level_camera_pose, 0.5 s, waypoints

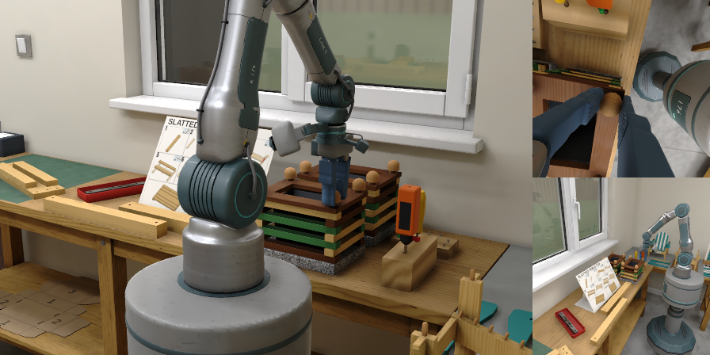R 146 461 1490, 0 100 -1, -62 -1 -79, 29. Base. Camera 647, 0 27 96, 100 0 0
R536615622500600499438499421029 B500500500

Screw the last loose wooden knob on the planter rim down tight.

R535615627500600500404500527019
